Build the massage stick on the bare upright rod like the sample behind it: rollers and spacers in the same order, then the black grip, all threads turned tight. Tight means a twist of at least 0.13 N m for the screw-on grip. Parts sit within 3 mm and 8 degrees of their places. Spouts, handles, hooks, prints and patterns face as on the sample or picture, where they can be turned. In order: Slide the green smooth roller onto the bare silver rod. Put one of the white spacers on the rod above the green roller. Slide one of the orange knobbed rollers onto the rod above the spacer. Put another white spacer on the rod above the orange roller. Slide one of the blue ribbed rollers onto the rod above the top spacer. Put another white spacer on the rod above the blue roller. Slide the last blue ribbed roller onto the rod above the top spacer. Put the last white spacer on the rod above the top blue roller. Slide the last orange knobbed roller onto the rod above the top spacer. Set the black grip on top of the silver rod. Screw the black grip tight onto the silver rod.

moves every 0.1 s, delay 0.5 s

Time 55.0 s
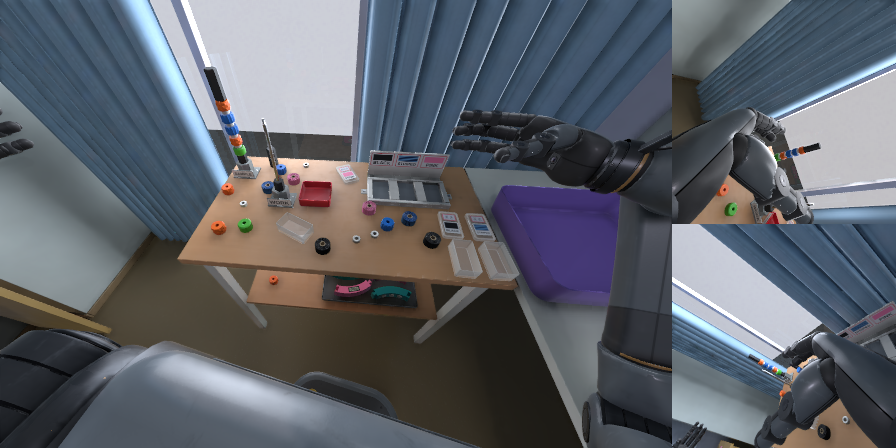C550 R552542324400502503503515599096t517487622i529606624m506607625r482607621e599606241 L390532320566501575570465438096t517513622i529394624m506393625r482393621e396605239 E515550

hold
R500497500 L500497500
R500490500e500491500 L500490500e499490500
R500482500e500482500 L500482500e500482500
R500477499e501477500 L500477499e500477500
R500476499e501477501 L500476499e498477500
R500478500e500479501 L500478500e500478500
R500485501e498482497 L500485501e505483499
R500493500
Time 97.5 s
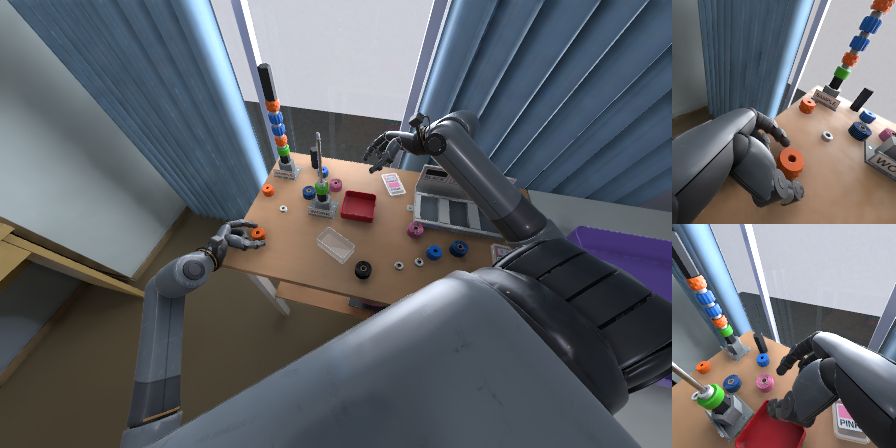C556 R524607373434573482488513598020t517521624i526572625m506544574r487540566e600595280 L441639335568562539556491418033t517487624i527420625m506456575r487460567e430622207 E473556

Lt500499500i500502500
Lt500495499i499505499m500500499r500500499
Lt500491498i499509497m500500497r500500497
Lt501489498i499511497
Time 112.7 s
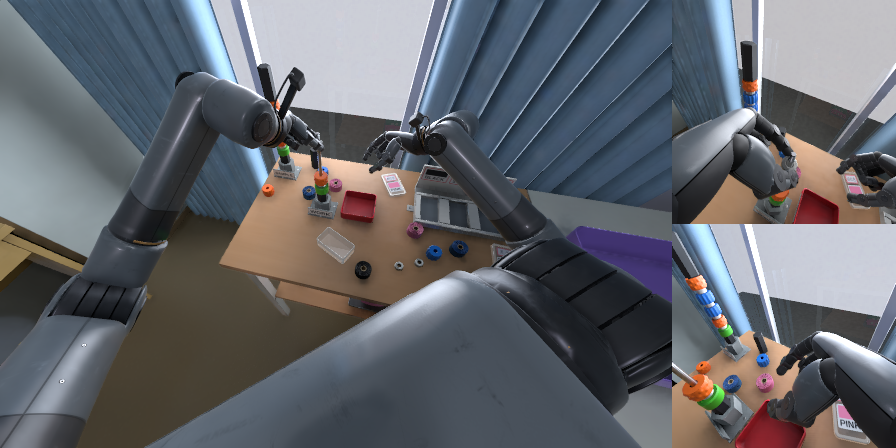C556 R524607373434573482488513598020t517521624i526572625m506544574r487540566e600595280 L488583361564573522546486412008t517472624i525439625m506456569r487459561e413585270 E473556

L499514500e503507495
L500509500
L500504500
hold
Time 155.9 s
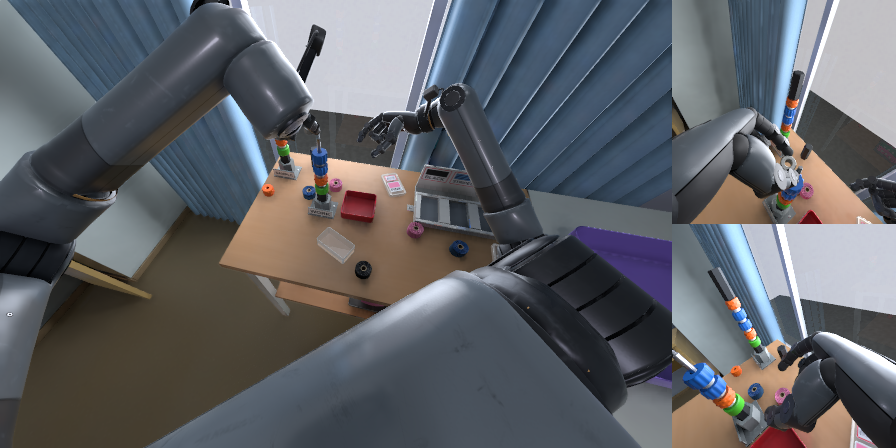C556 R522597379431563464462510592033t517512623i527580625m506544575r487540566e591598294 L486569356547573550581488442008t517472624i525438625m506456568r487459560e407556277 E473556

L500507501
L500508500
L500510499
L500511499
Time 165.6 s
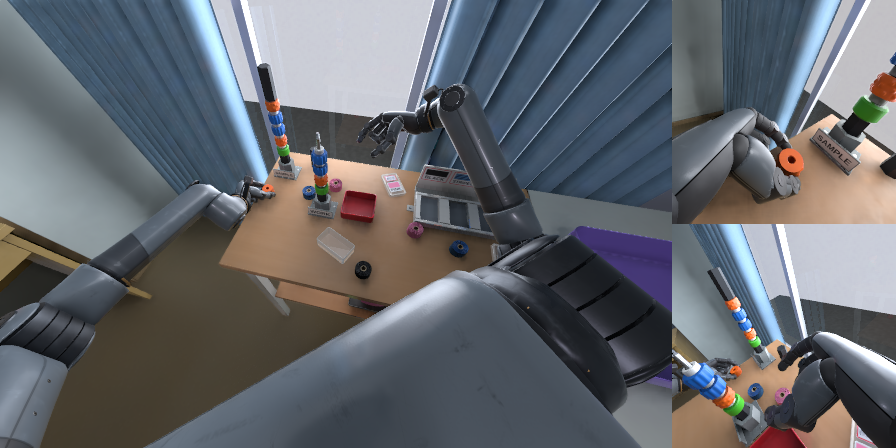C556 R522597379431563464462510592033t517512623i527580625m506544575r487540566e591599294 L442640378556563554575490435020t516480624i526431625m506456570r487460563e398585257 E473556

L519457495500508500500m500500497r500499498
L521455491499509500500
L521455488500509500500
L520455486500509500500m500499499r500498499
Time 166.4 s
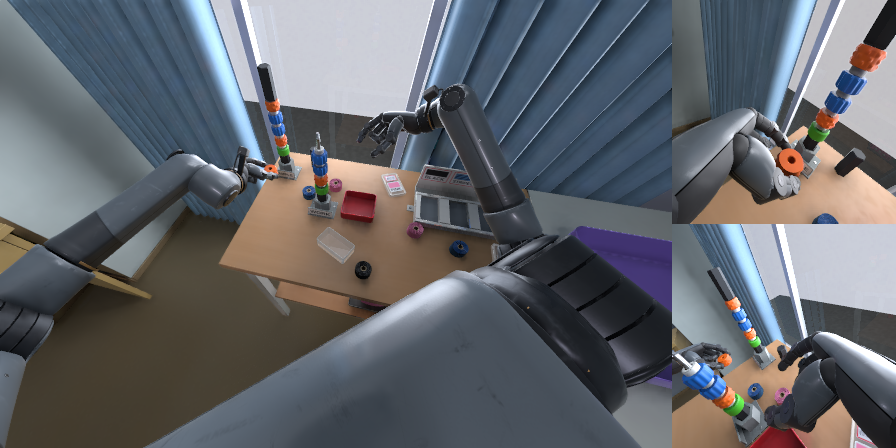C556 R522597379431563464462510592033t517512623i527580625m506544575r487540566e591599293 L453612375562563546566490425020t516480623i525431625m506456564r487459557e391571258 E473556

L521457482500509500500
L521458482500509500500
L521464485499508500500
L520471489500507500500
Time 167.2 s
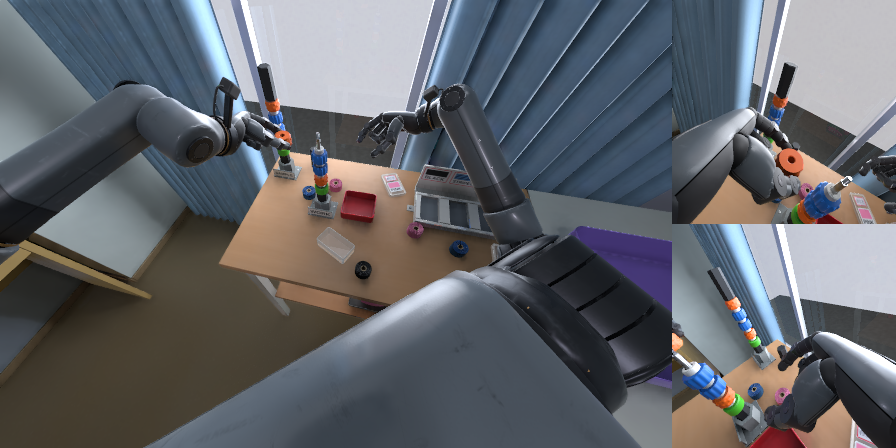C556 R522597379431563464462510592033t517512623i527580625m506544575r487540566e591599294 L471575359572563529544490411020t516480623i525431625m506455563r486457556e387555258 E473556

Lt503488498
hold
hold
hold
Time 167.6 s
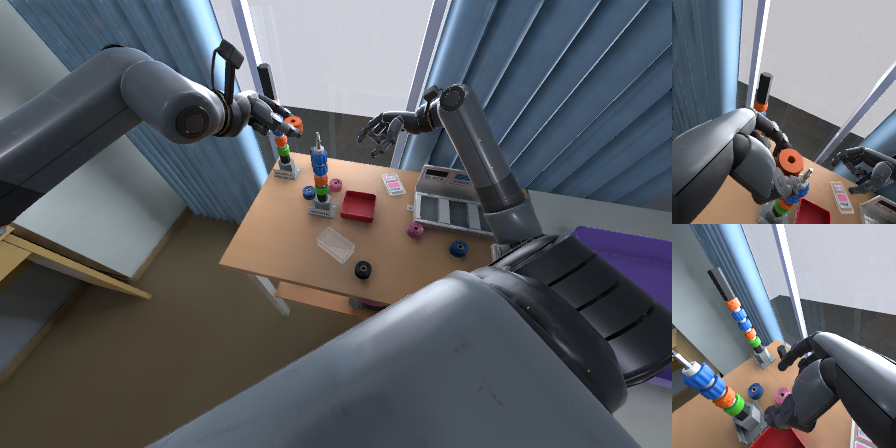C556 R522597379431563464462510592033t517512623i527580625m506544575r487540566e590599293 L478568356574563524538490408020t516480623i525431625m506455563r486457556e388552260 E473556

L506499503
L512499506
L518501508
L520502509
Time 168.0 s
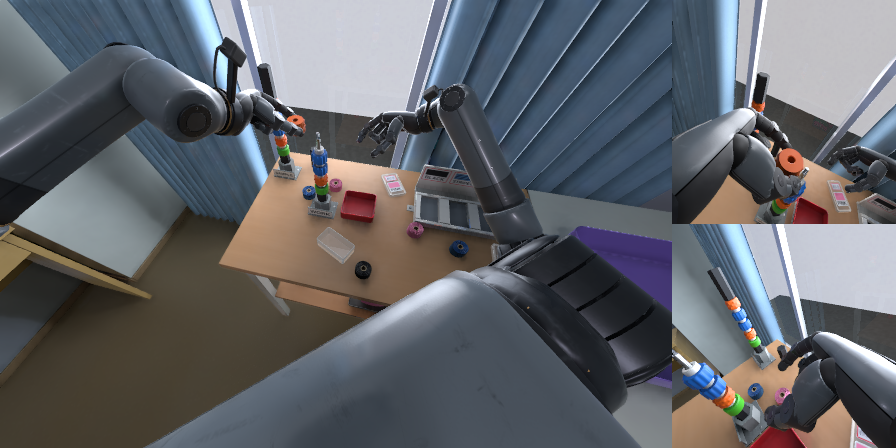C556 R522597379431563464462510592033t517512623i527580625m506544575r487540566e591599294 L478568356574563524538490408020t517480623i525431625m506455563r486457556e388552261 E473556

R501500500 L518503508
L513504506
L506505503
R499499499 L502506501
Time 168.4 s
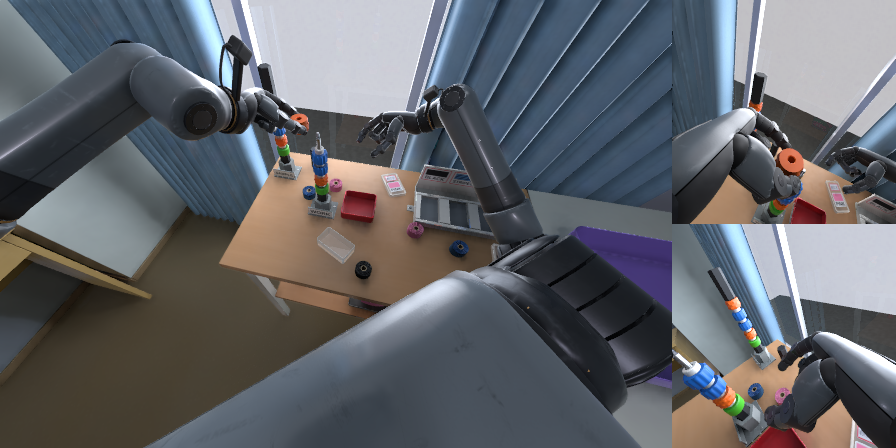C556 R522597379431563464462510592033t517512623i527580625m506544575r487540566e591599294 L481567358574563524538490408020t517480623i525431625m506455563r486457556e391552264 E473556

L500507500
L500508499
L500509499
L500511500
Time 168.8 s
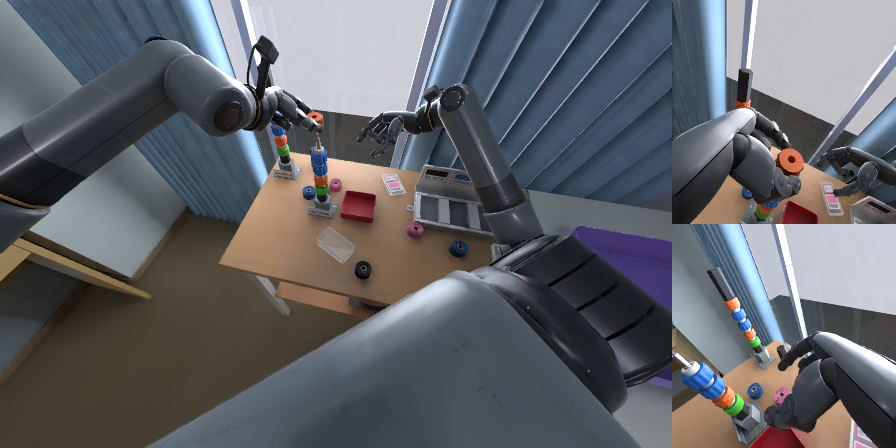C556 R522598379431563464462510592033t517512623i527580625m506544575r487540566e590598293 L488569361574563523538490408020t517480623i525431625m506455563r486457556e395552268 E473556

R500500500 L500513500
L500515500
L500515500
L500513500
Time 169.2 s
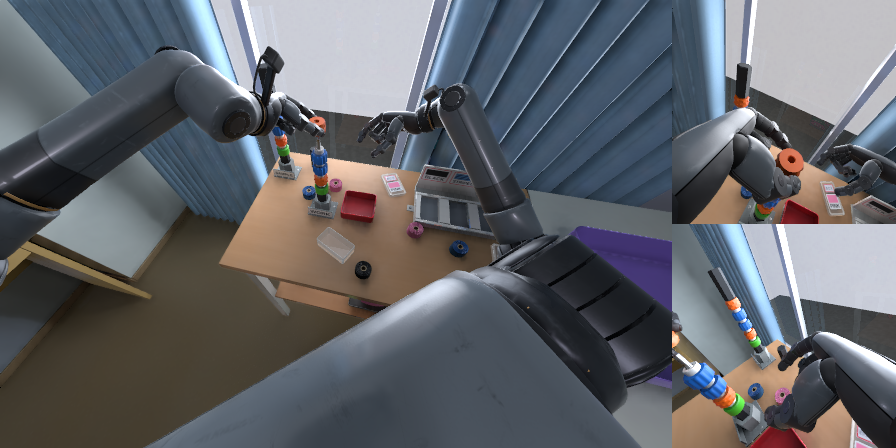C556 R522597378431563464462510592033t517512623i527580625m506544575r487540566e591598293 L488572361574563524538490408020t517480623i525431625m506455563r486457556e395554268 E473556

L500508499
L500505499
hold
hold
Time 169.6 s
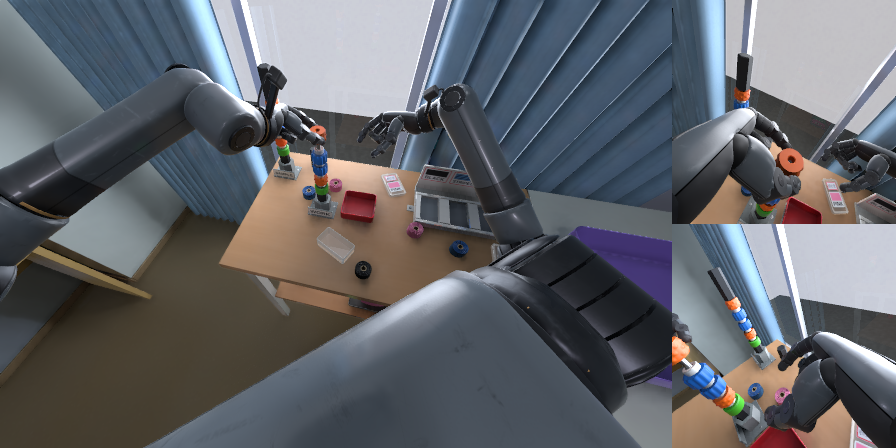C556 R522597378431563464462510592033t517512623i527580625m506544575r487540566e591598293 L489578361574563523538490408020t517480623i525431625m506455563r486457556e395557268 E473556

hold
hold
Ri500502501m500500501
Rt500494501i501508501m500501511
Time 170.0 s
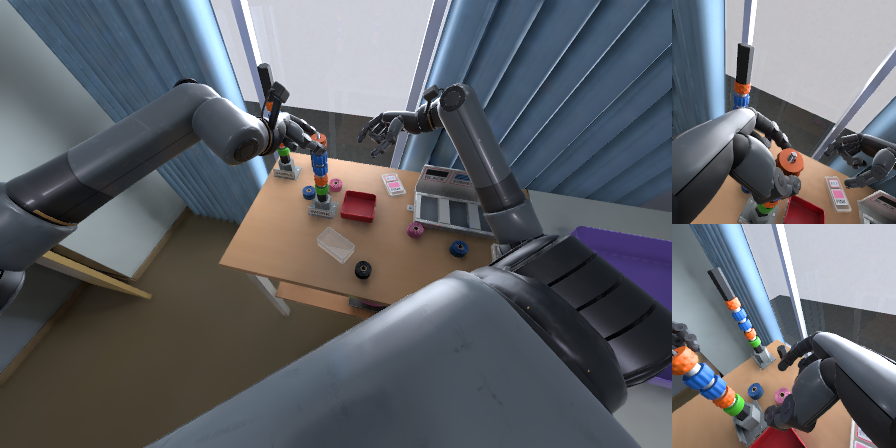C556 R522597378431563464462510592033t517512623i527580625m506544575r487540566e591598293 L489582361574563524538490408020t517480623i525431625m506455563r486457556e395558268 E473556

Rt500485501i502517501m500515534
Rt500479499i502518499m500538545
Rt500482498i502516497m500557535
Rm500541516
Rm500526501
Rm500512498
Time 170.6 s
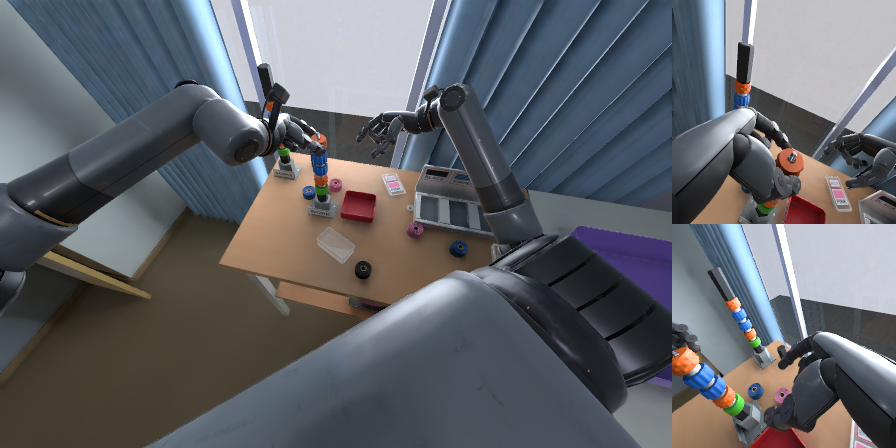C556 R522597378431563464462510592046t517505624i527590627m506545591r487540566e591598293 L488582361574563524538490408020t517480623i525431625m506455563r486457556e395558268 E473556

hold
R498500502501499499500t500504501i499494501m500494499 Lt501494499i499506499
R496501505502497498500t500510501i499489501m500488500 L500499500t500499500i500501500
R492502509503495496500t500515501i499489500m500487500 Lt500501500i500499500
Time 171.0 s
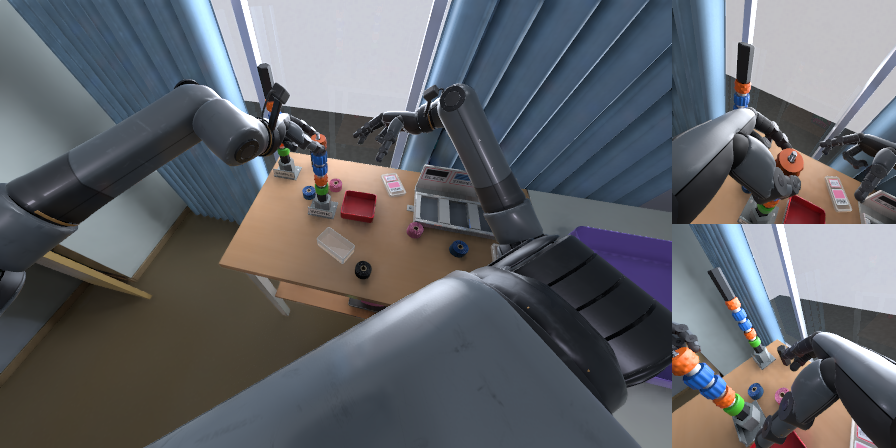C556 R522597378431563464462510592096t517488622i529605624m506600626r487540566e591598293 L488582361574563524538490408020t517480623i525431625m506455563r486457556e395558268 E473556

R488502513505492494500t500514501i499489500m500487501 Lt500502500i500499500
R483502516507490492500t500513500i499488500m500488500 L499499500t500502500i500498500
R479503517508488491500t500513500i499487500m500488500 L497498499t500503500i500497500
R477503518509487490500t500507500i499493500m500493500 L492498497t501507500i501491500m500501504r500502504
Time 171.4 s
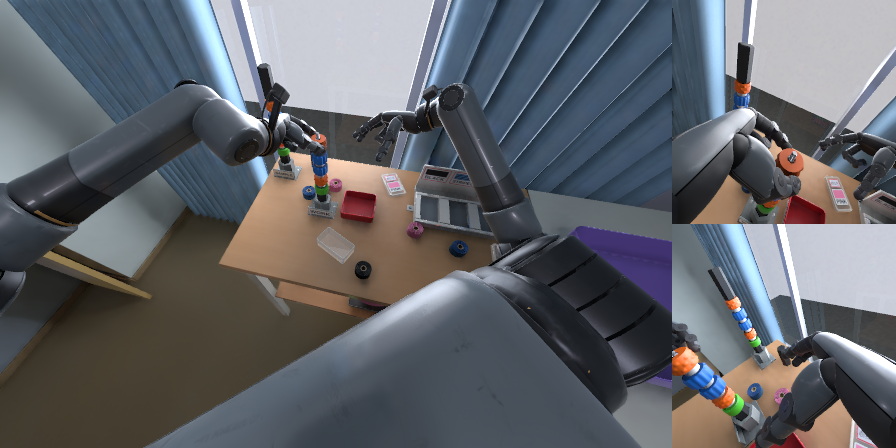C556 R522598379432564464461510591095t517490623i529601625m506602624r487540566e590598294 L488582361574563524538490408021t517480623i526431625m506455563r486457556e395558268 E473556

R476503518509488490500t500504500i500499500m500498500 L486498495t501505500m500502507r500503506
R476503517509488489500t500499500i500498500m500498500 L479496491t500503500m500502507r500502507e487504485
R476503517509487490500t500503500i500496500m500496500 L471494485m500500506r500501506e481503477
R475503517509487490500t500501500i500499500m500499500 L463495479m500499505r500500504e475498468
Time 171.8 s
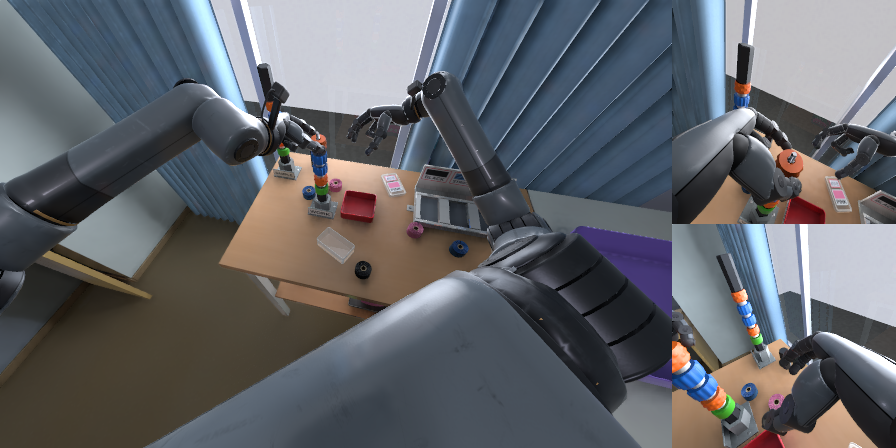C556 R516599385444573461450507586061t517508624i527585625m506585625r487540566e587595303 L488581361574563524538490408024t516483624i526428625m506455563r486457556e395558267 E473556

R475503516509488490500t500506500i500498500m500498500r500500499 L459495474
R476504515510488490500t500499500i500499500m500499500r500500501 L460497472m500500502r500500501
R476505515510487490500t500503500i500497500m500497500r500500499 L465498474r500500501
R476506515509487490500t500499500i500499500m500499500r500500501 L473499479
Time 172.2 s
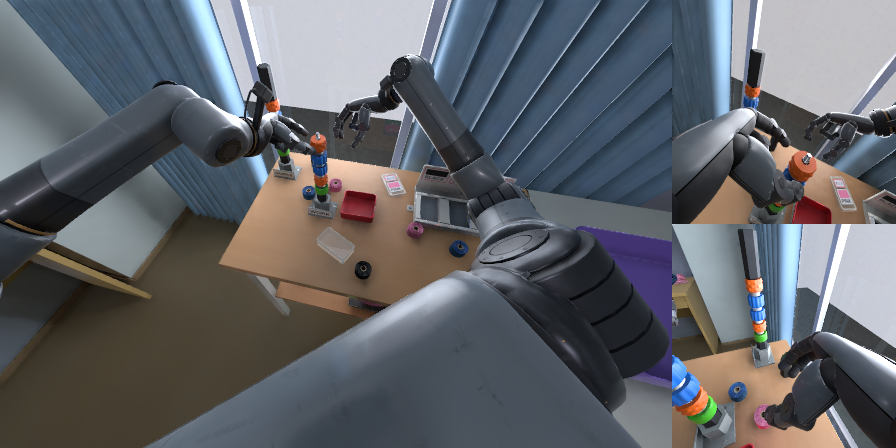C556 R506601393464585462434506575050t517513624i527580625m506580625r487540567e578588315 L481580358574563524538490408033t517488624i527420625m506457570r487460563e391558263 E473556

R477507515509488490500t500501500 L482499486
R477509515509488490500 L490500492
R477510515509487490500
R480511513508488491500
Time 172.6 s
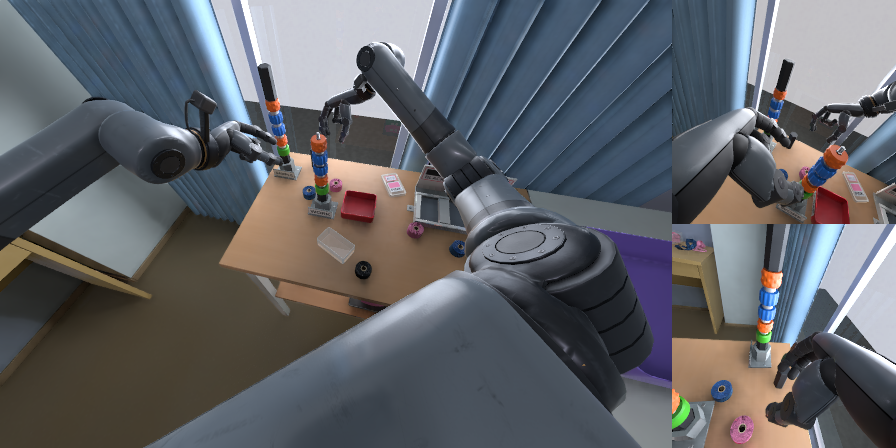C556 R496603400484594469422508562045t517516624i526578625m506577625r487540567e567582326 L464578347574563524538491408033t517488624i527420625m506456575r487460566e381557248 E473556

R484512510507490492500
R489512506506492494500
R492510503505494496500 L500499499
R496506501503496498500
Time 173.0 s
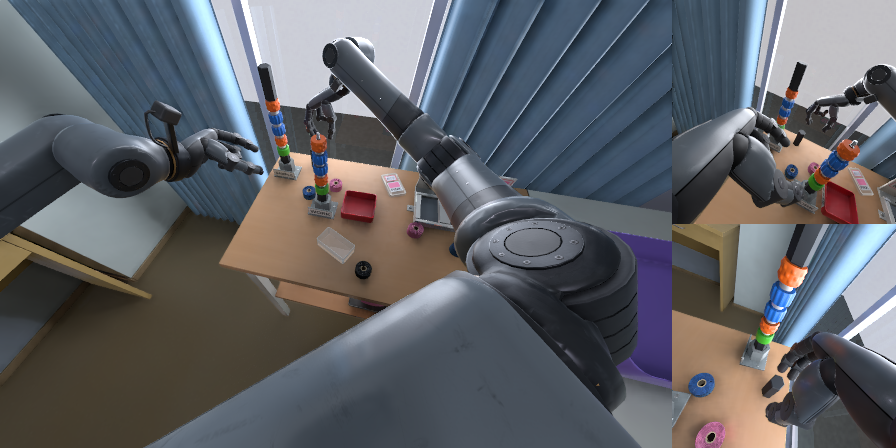C556 R485608408507598481412515545043t517516624i526577625m506576625r487540567e549573333 L457578342574563524538490408033t517488624i527420625m506456575r487460567e376556237 E473556

hold
hold
hold
hold
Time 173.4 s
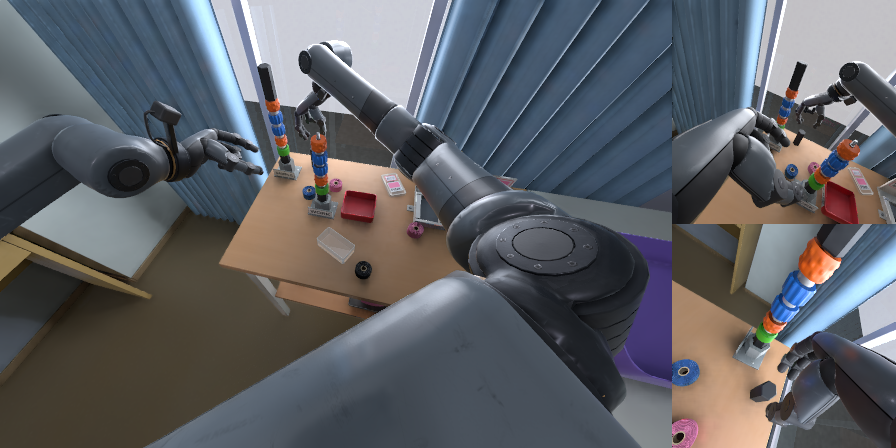C556 R480613412518598491408520535043t517516624i526577625m506576625r487540567e540570335 L457578342574563524538490408033t517488624i527420625m506456575r487460567e376556237 E473556

R500505500
R500511500
R500517499500501500500
R500521500
R500522500 L500500500
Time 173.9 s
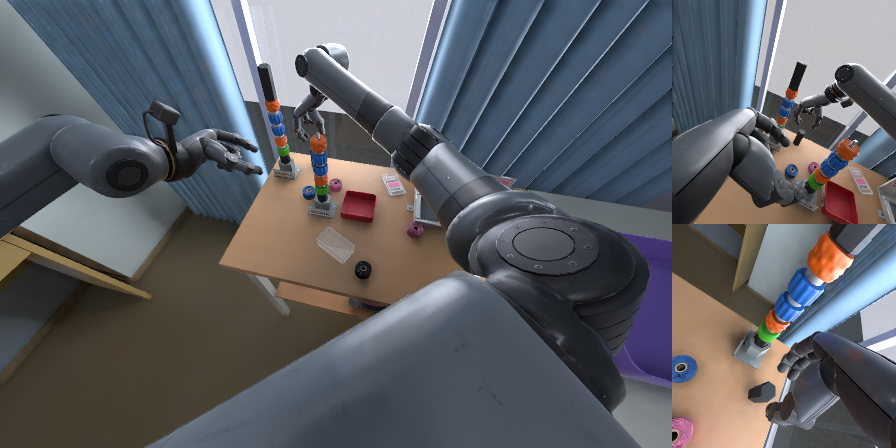C556 R480614412519598492408520533043t517516624i526577625m506576625r487540567e539570335 L457578342574563524538490408033t517488624i527420625m506456575r487460567e376556237 E473556

R500520500
R500517500
R500513499
R500508499
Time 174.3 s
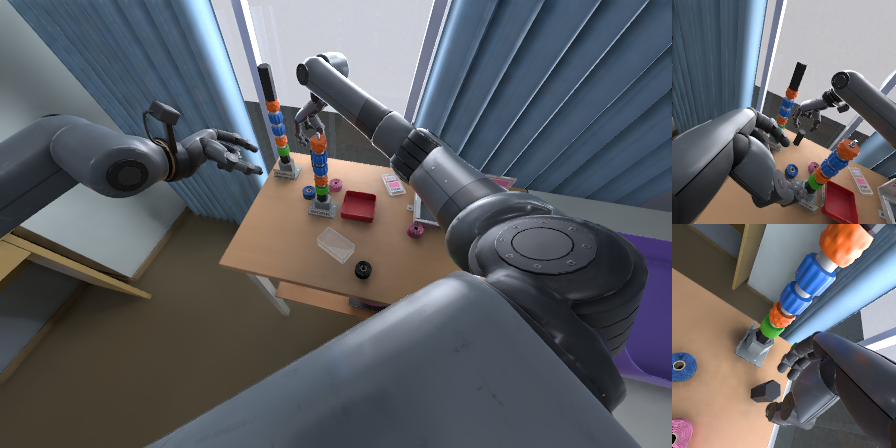C556 R480620412519598492408520534043t517516624i526577625m506576625r487540567e539573334 L457578342574563524538490408033t517488624i527420625m506456575r487460567e376556237 E473556

R500504500
hold
hold
hold
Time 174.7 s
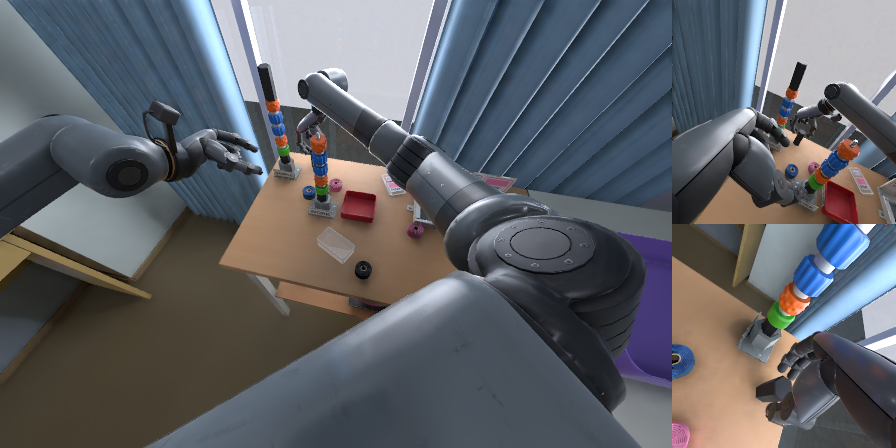C556 R480628412519598492408520534043t517516624i526577625m506576625r487540567e538575333 L457578342574563524538490408033t517488624i527420625m506456575r487460567e376556237 E473556

hold
hold
R501499500
hold
hold
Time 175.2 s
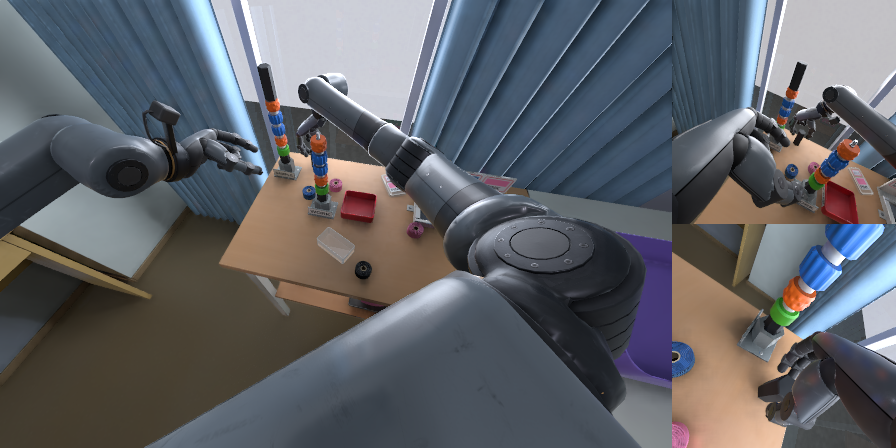C556 R480629412519598492408520534043t517516624i526577625m506576625r487540567e537575333 L457578342574563524538490408033t517488624i527420625m506456575r487460567e376556237 E473556

hold
Rt500506500i499494500m500494500
Rt500511500i499489500m500489500
Rt500512500i499489500m500489500
Rt501509498i500495499m500496499r500500499
Rt502521493i499491497m500492496r500500497
Rt504533487i499484495m500486493
R500498500t504532487i499482494m500484493r500500497
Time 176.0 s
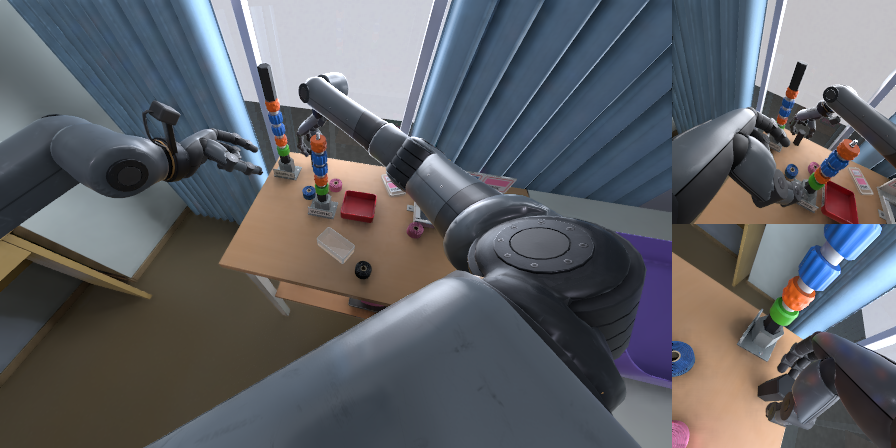C556 R480629412519598492408520534041t517518624i526575625m506575625r487540567e538575333 L457578342574563524538490408033t517488624i527420625m506456575r487460567e376556237 E473556

R500495500t504532486i498480493m500482492r500500497
R500491500t504531487r500500497
R500487500t504529489i498481494m500482493r500500497
R500487500t505527490i499482494m500483493r500500497
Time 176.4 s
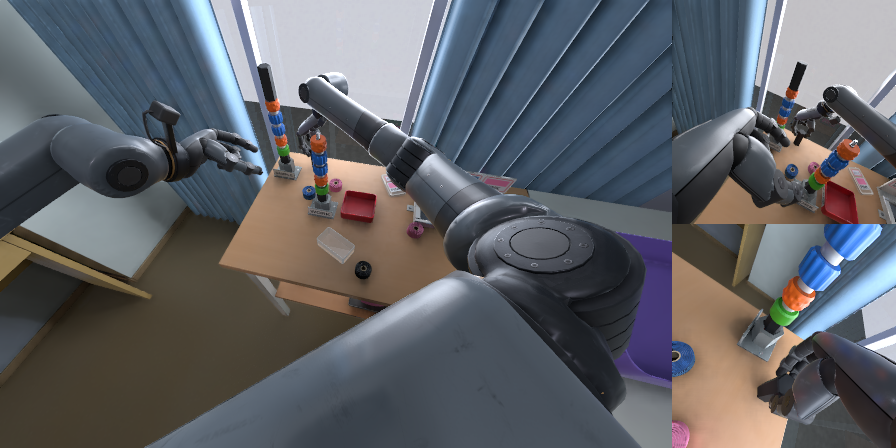C556 R480629412519598492408520534022t517528623i525568625m506567624r487540565e537575333 L457578342574563524538490408033t517488624i527420625m506456575r487460567e376556237 E473556

Rt505524491i499484495m500484493
Rt505522493i499485496m500486494r500501497
Rt504520494i499486496m500487495
Rt504519494i499487496m500488495
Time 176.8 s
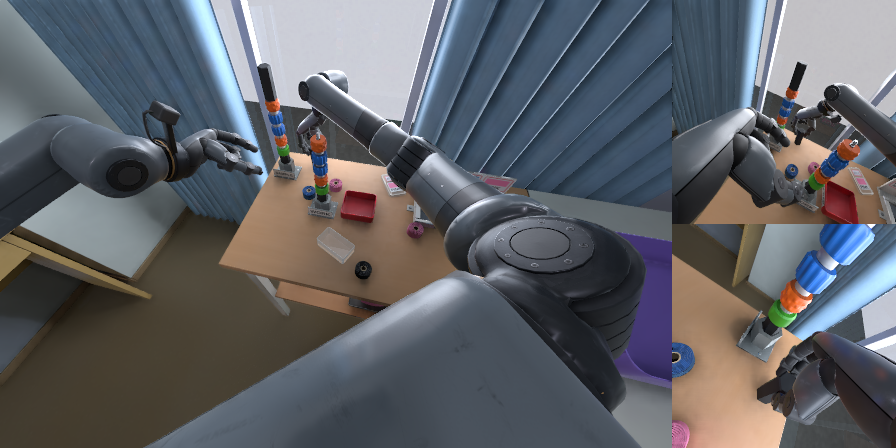C556 R480626412519598492408520534021t515530622i525568625m506567624r487540562e538575333 L457578342574563524538490408033t517488624i527420625m506456575r487460567e376556237 E473556

Rt503518495m500489496r500501499
Rt503518495i499488497
R500496500t503519494r500501499 L500497500
R500491500t503520494e501490501 L500492500e500492500
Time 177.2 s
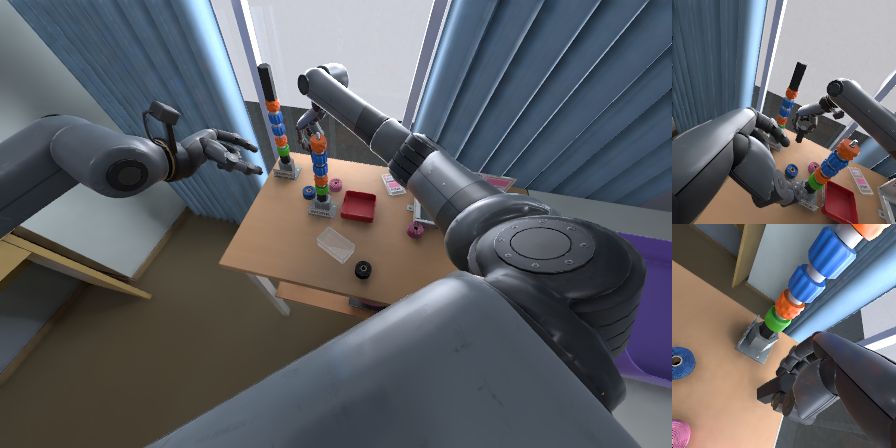C556 R480624412518598492408520534022t516529623i525568625m506567624r487541559e538574333 L457578342574563524538490408033t517488624i527420625m506456575r487460567e376556237 E473556

R500485500e501483501 L500486500e500485500
R501480499e501480500 L500481499e500480500
R501477499e501479500 L500476499e500478500
R500474500e500477501 L500474499e500477500
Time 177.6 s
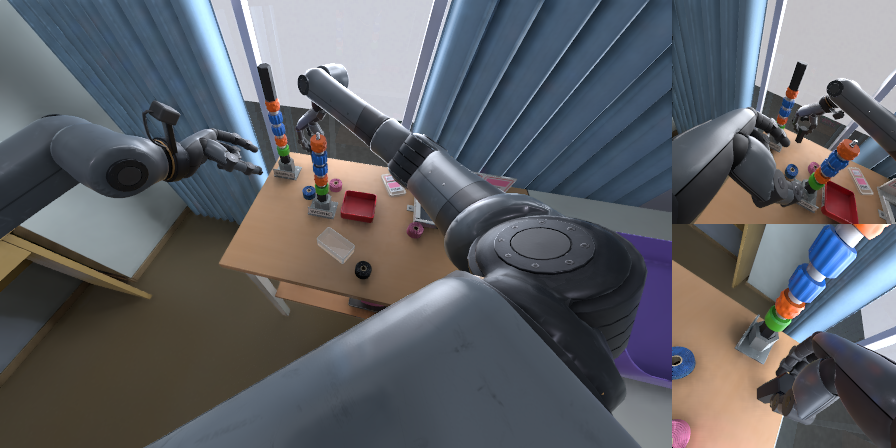C556 R480624412519598492408520534022t517528623i525567625m506566624r487542557e538574333 L457578342574563524538490408033t517488624i527420625m506456575r487460567e376555237 E473556

R500475500e500478501 L500475500e500478500
R500478500e500479500 L500478500e500479501
R500480500e500479500 L501479500e500479500
R500479499e500479500 L501479500e500479500
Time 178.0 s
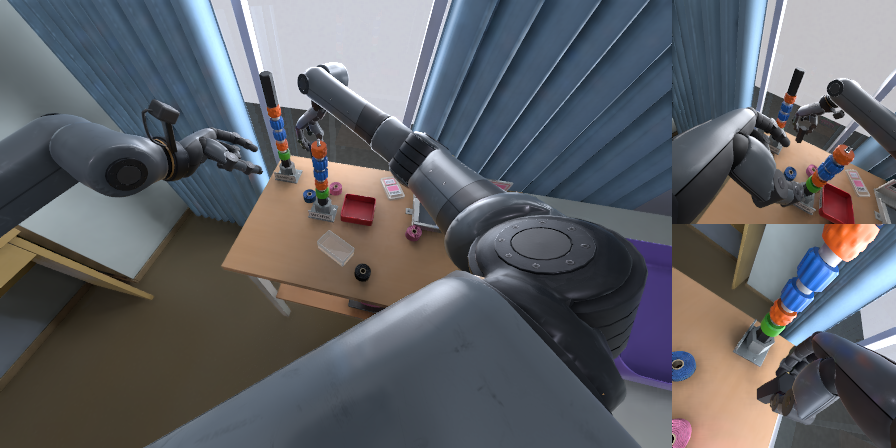C556 R480623412519598492408520534022t517528623i525567625m506566624r486542556e539574333 L457578342574563524538490408033t517488624i527420625m506456575r487460567e376555237 E473556

R500478500e500479500 L500478500e500479500
R500480500e499480500 L500480499e500480500
R500481500e500480500 L500481499e500481500
R500481499e500480500 L500481500e500480500
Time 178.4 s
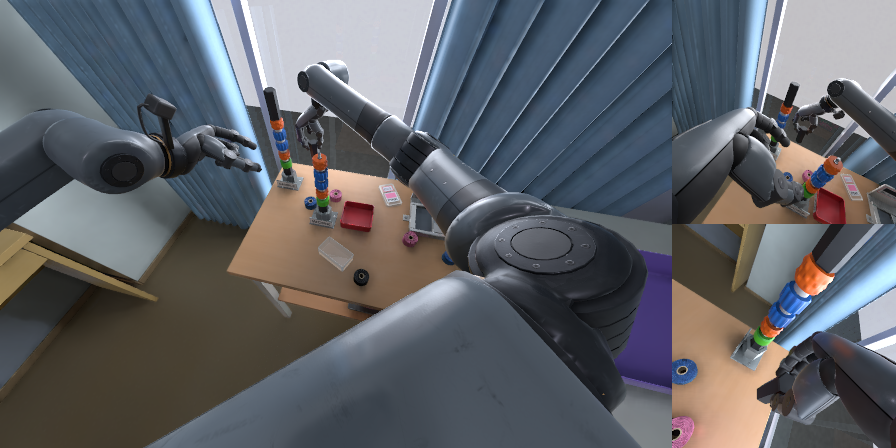C556 R480622412519598492408520534022t517528623i525567625m506566624r486542556e539572334 L457576342574563524538490408033t517488624i527420625m506456575r487460567e376554237 E473556

R500479500e500479500 L500480500e500479500
R500479499e499480500 L500480500e500480500
R500477500e500479500 L500478500e500479500
R500479500e500479500 L500479500e500479500
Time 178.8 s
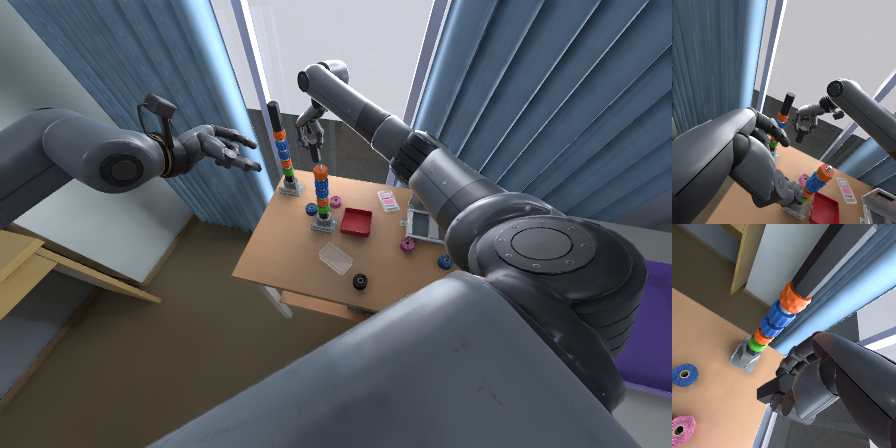C556 R480622412519598492408520534022t517528623i525567625m506566624r486542556e539572334 L457576342574563524538490408033t517488624i527420625m506456575r487460567e376554237 E473556

R501480500e500479500 L500480499e500480500
R500481499e500479500 L500481499e500480499
R500483499e499480500 L500483500e500480500
R500488500e499485500 L500488500e500485500
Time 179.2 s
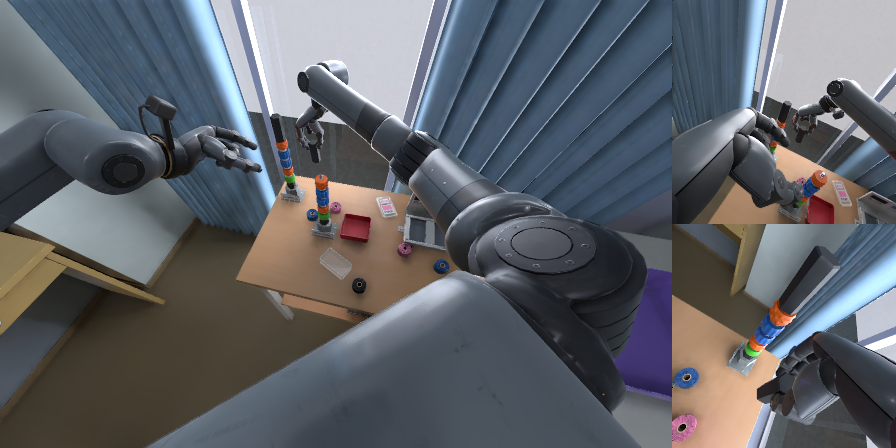C556 R480622412519598492408520534022t517528623i525567625m506566624r486542556e539573333 L457577342574563524538490408033t517488624i527420625m506456575r487460567e376555237 E473556

R500494500e499492500 L500494500e500492500
hold
hold
hold
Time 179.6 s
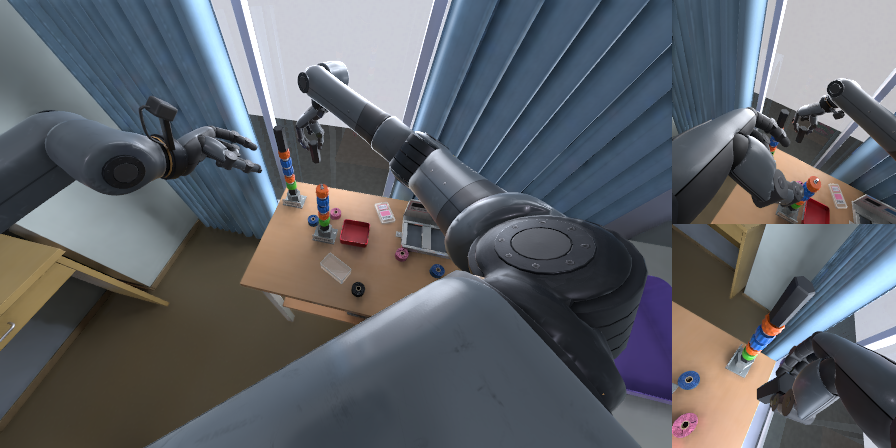C556 R480623412519598492408520534022t517528623i525567625m506566624r486542556e539573333 L457577342574563524538490408033t517488624i527420625m506456575r487460567e376555237 E473556

hold
R500494499500495500500
R500490497500488500500
R501487494500481500500
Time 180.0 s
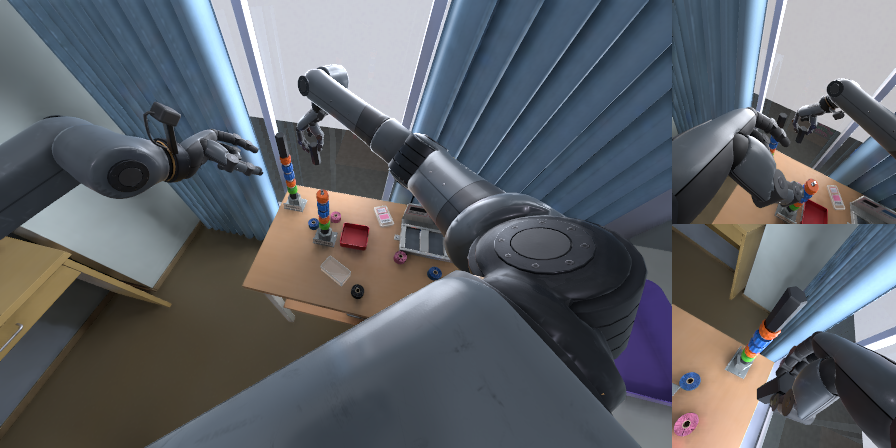C556 R480625412519598492408520534022t517528623i525567625m506566624r486542556e539574333 L457579342574563524538490408033t517488624i527420625m506456575r487460567e376556237 E473556

R502484490500475500500
R503482485500468500500
R504481482500464500500
R504482479500463500500
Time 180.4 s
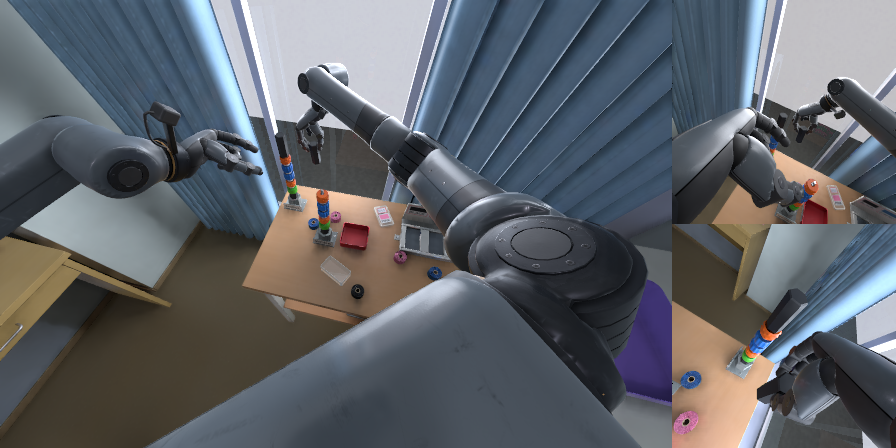C556 R480623412519598493406520529022t517528623i525567625m506566624r486542556e538573333 L457578342574563524538490408033t517488624i527420625m506456575r487460567e376556237 E473556

R504484477500463499500
R504485476500463499500
R505486476499463499500
R506488476499463499500
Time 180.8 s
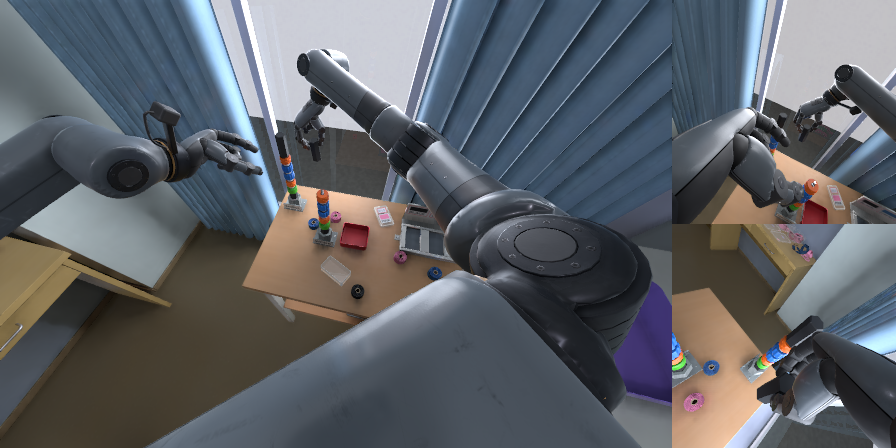C556 R481615406520598504404520482022t517528623i525567625m506566624r486542556e537568335 L457578342574563524538490408033t517488624i527420625m506456575r487460567e376556237 E473556

R506489476499463500500e510490503
R506490475499463500500e517481505
R507490475500462499500e518476505
R507491475500463499500e517473504
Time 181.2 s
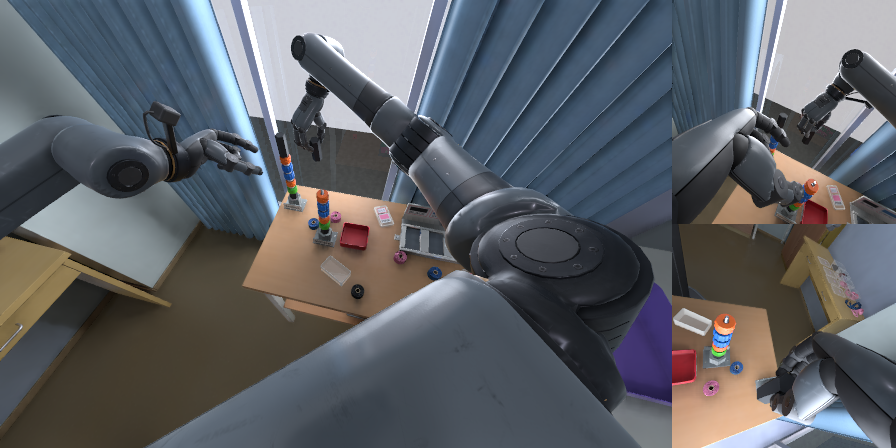C556 R483610398516598514423521439022t517528623i525567625m506566624r486542556e538567335 L457578342574563524538490408033t517488624i527420625m506456575r487460567e376556237 E473556

R506491474499463500500e516469503
R506493474499463500500e513469502
R506494474499463499500e511466500 Le500500500
R507495475499463499500e509469499
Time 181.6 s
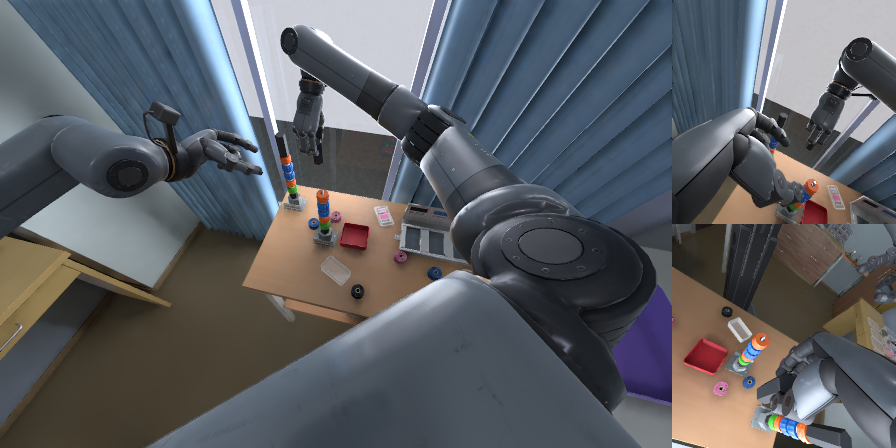C556 R485604386505598521474522406022t517528623i525567625m506566624r486542556e544560337 L457578342574563524538490408033t517488624i527420625m506456575r487460567e376556237 E473556

R507495475500463499500e511474497
R506496475500463500500e512485497
R506498475499464500500t504519494i499487496e513494497
R505500478499468499500e509496498
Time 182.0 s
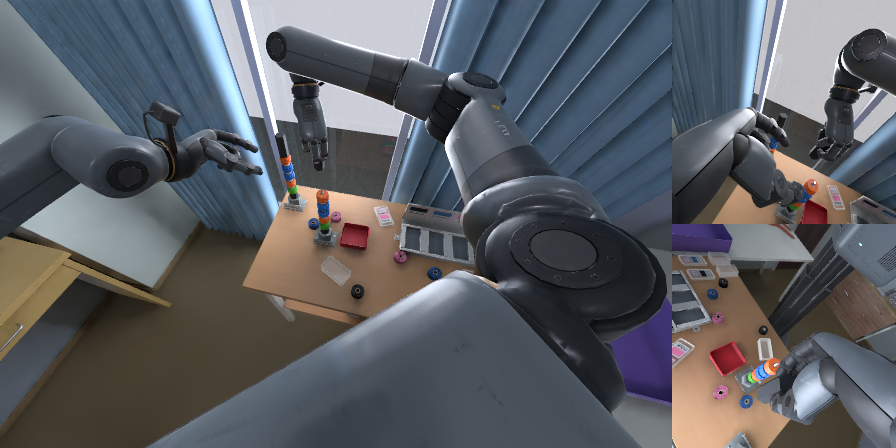C556 R487602377494598521522522405022t517528623i525567625m506566624r486542556e550551338 L457578342574563524538490408033t517488624i527420625m506456575r487460567e376556237 E473556

R504501482500473499500e507494498
R502502488500481500500e504490498
R501503493499487500500e503492498
R501501497
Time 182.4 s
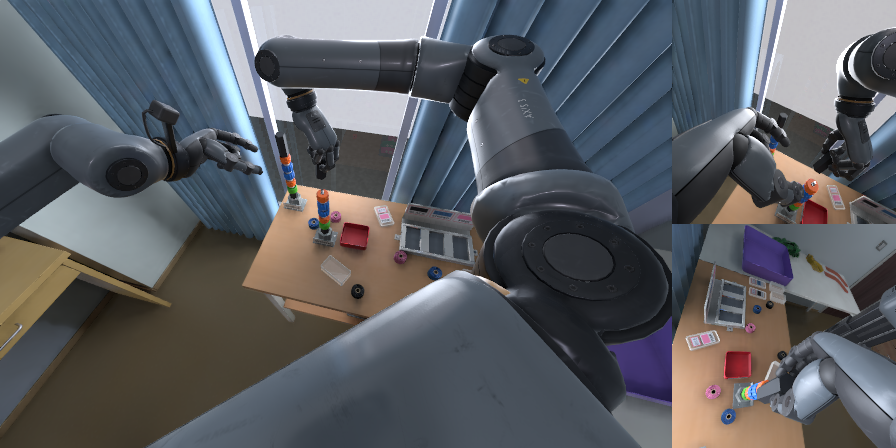C556 R489599364483598514574522436022t517528623i525567625m506566624r486542556e556539337 L457578342574563524538490408033t517488624i527420625m506456575r487460567e376556237 E473556

R501500499500498500500
hold
hold
R498501502500501498500
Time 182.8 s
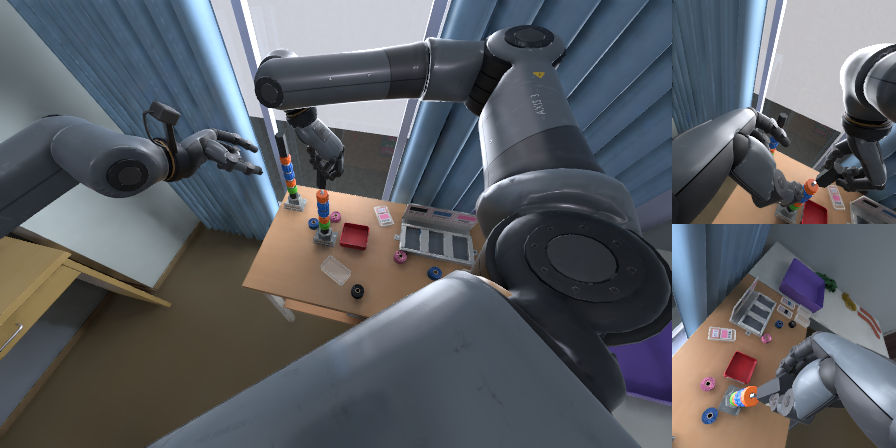C556 R490600359480598508590522461022t518528623i525567625m506566624r486542556e558537336 L457578342574563524538490408033t517488624i527420625m506456575r487460567e376556237 E473556

R496502504500501497500
R495504505500500496500
R496506506500500496500e487497502
R497507505501500497500e489494501
